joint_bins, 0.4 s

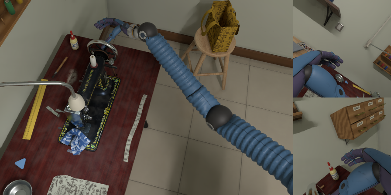R joints 59 36 11 54 38 -49 47, 993 -800 934, 77 43 -47, 49 -87 0, 116, tips 18 -26 139, 23 111 142, 6 111 142, -11 112 138. L joints 37 -2 -6 141 16 -86 82, 634 71 1118, 51 -85 -15, -86 -51 -4, 116, tips 15 27 139, 23 -111 142, 6 -111 142, -11 -111 137. Torso joints 262. Camera 620 5 1929, 8 -48 -87, -97 -24 5

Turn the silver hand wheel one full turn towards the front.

115 131 130 141 132 127 133 255 127 128 128 128 128 128 128 128 128 128 128 128 129 128 128 128 128 128 128 255 128 128 128 128 128 128 128 128 128 128 128 128 127
